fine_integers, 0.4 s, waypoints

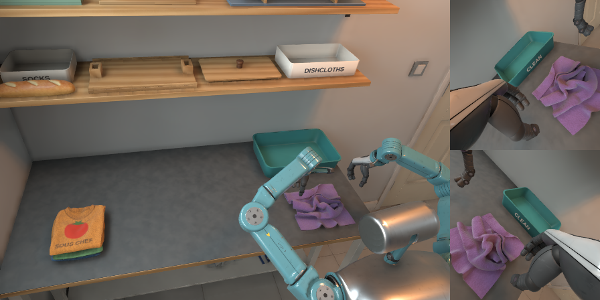R 573 -132 988, -21 2 -98, 97 14 -21, 42, tips 15 19 124, 21 75 125, 4 75 125. L 572 129 987, -21 -2 -98, -97 15 21, 41, tips 15 -19 124, 21 -75 125, 4 -75 125. Base. Camera -248 696 1950, 73 -22 -64, -23 -97 7
57266,-13153,98823,-19404,-22316,1836,4160,1484,1857,12402,2109,7520,12518,401,7515,12533,57210,12896,98727,19278,-22473,-1919,4141,1519,-1861,12413,2127,-7493,12502,380,-7510,12510,0,0,0

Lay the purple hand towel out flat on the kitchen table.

56341,-12960,96670,-19391,-22771,1516,3257,1534,2357,12352,2109,7170,12468,401,7265,12483,56427,12136,96559,19246,-22916,-1565,3318,1520,-2361,12363,2128,-7297,12501,380,-7310,12510,-10,-27,0
